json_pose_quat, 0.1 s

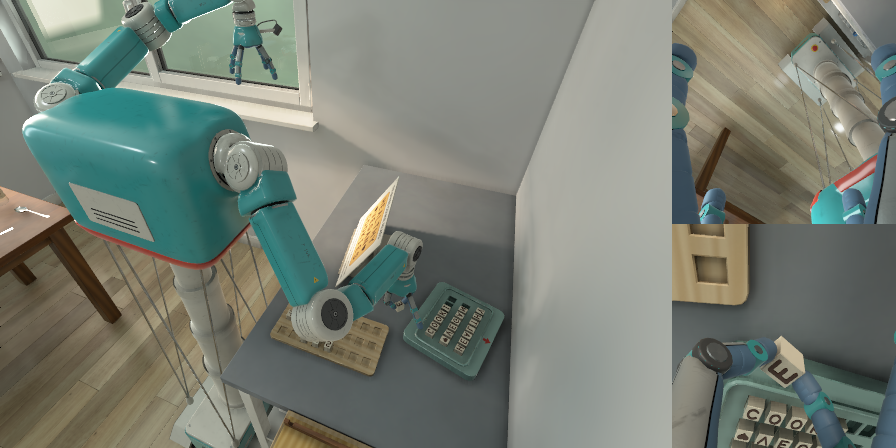R 153 -581 83, 0 -5 -100, 76 -64 3, 19, tips 0 -16 123, 94 0 110, 0 17 123, -95 0 110. L 418 -16 568, 0 0 -100, 0 -100 0, 126, tips 0 73 123, 73 0 123, 0 -73 123, -73 0 123. Base. Camera -476 -656 894, 70 30 -65, 39 -92 0
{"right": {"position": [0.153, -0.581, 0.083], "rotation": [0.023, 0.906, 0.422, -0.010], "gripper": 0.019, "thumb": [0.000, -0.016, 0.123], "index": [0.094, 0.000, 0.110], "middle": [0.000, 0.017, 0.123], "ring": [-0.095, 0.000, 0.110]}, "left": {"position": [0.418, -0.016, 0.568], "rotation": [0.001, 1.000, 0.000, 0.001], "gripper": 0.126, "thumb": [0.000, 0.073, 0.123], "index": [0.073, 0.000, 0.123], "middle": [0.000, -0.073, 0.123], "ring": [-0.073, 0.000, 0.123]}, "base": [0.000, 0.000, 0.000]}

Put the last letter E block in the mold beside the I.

{"right": {"position": [0.171, -0.609, 0.083], "rotation": [0.033, 0.938, 0.344, -0.014], "gripper": 0.005, "thumb": [0.000, -0.014, 0.123], "middle": [0.000, 0.014, 0.123]}}
